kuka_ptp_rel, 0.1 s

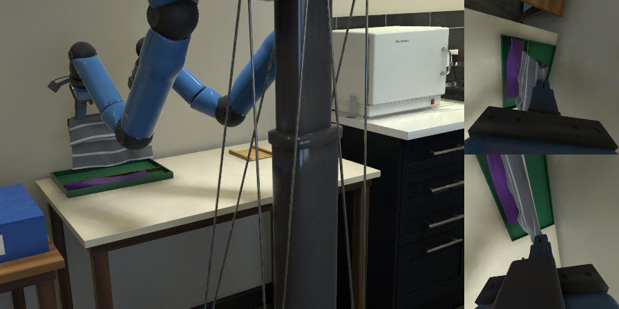R joints -29 32 101 -19 -108 -59, 609 2 255, 49 -9 -87, 85 -18 49, 2. L joints 0 29 105 7 -105 -99, 650 195 252, 48 -11 -87, 85 -18 50, 2. Torso joints 688. Base. Camera -971 954 568, 73 -63 -26, -66 -75 -4

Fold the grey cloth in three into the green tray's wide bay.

R: PTP_REL {A1 0.01, A2 -0.09, A3 -0.12, A4 0.03, A5 0.20, A6 0.07}
R: GRIP(0.0)
L: PTP_REL {A1 -0.04, A2 -0.13, A3 -0.12, A4 -0.03, A5 0.24, A6 -0.01}
L: GRIP(0.0)
SET_torso({t1 -2.4})
